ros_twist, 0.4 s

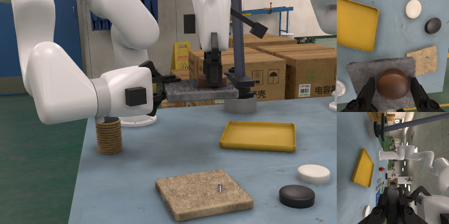R 362 -246 165, -44 90 0, 0 0 100, 18. L 429 -160 202, 0 0 -100, 100 -9 0, 70. Camera 1258 -300 354, -96 5 -27, 7 100 -4

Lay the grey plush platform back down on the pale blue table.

right_twist: {linear: {x: 0.000, y: 0.000, z: 0.000}, angular: {x: 0.00, y: 0.00, z: 0.00}}
right_gripper: {position: 0.000}
left_twist: {linear: {x: 0.000, y: 0.001, z: 0.002}, angular: {x: 0.00, y: -0.01, z: -2.05}}
left_gripper: {position: 0.070}
